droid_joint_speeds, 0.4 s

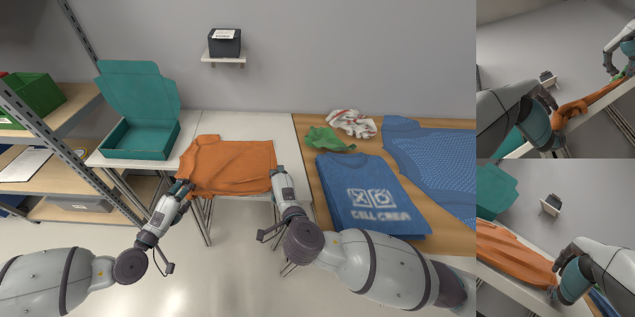R joints 49 53 -67 136 -37 -74 84, 583 -133 35, 65 1 -76, 76 1 65, 32, tips 22 33 153, 30 85 154, 6 85 154. L joints 53 69 -83 127 -80 -55 125, 545 180 17, 79 -31 -53, -49 20 -85, 55, tips 21 -20 153, 30 -96 155, 6 -96 155. Torso joints 432. Base. Head 0 48. Camera 216 0 584, 67 0 -74, 0 -100 0

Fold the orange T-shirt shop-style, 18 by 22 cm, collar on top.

[-0.01, 0.00, 0.00, -0.01, -0.01, 0.00, 0.01, 0.85, 0.003, 0.036, -0.007, 0.000, -0.023, -0.005, 0.000, -0.011, -0.003, 0.00, 0.00, 0.00, 0.00, 0.00, 0.00, 0.00, 0.61, 0.000, -0.007, 0.000, 0.000, 0.009, 0.000, 0.000, 0.011, 0.000, 0.000, 0.000, 0.000, 0.000, 0.00, 0.00]
